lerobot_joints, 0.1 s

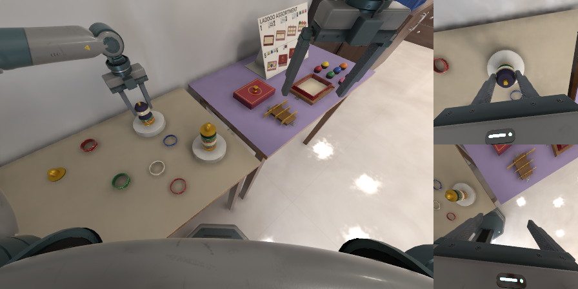R joints 118 48 -91 120 -64 98 -107, 470 -228 318, 0 0 -100, 0 -100 0, 128. L joints 102 51 -109 100 -84 79 -93, 613 333 104, 0 0 -100, 65 -76 0, 58. Torso joints 658. Base. Camera 127 3 571, 56 2 -83, 3 -100 0
{"right_j1.pos": 118.0, "right_j2.pos": 48.4, "right_j3.pos": -90.7, "right_j4.pos": 120.1, "right_j5.pos": -63.6, "right_j6.pos": 97.9, "right_j7.pos": -106.5, "right_grip.pos": 100, "left_j1.pos": 102.1, "left_j2.pos": 50.9, "left_j3.pos": -108.9, "left_j4.pos": 99.9, "left_j5.pos": -84.2, "left_j6.pos": 79.5, "left_j7.pos": -92.6, "left_grip.pos": 45, "t1.pos": 657.7, "forward.pos": 0.0, "left.pos": 0.0, "turn_left.pos": 0.0}

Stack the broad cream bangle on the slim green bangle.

{"right_j1.pos": 118.1, "right_j2.pos": 48.3, "right_j3.pos": -90.6, "right_j4.pos": 120.0, "right_j5.pos": -63.5, "right_j6.pos": 98.0, "right_j7.pos": -106.5, "right_grip.pos": 100, "left_j1.pos": 100.3, "left_j2.pos": 50.8, "left_j3.pos": -109.9, "left_j4.pos": 99.8, "left_j5.pos": -85.7, "left_j6.pos": 77.0, "left_j7.pos": -92.3, "left_grip.pos": 36, "t1.pos": 656.8, "forward.pos": 0.0, "left.pos": 0.0, "turn_left.pos": 0.0}
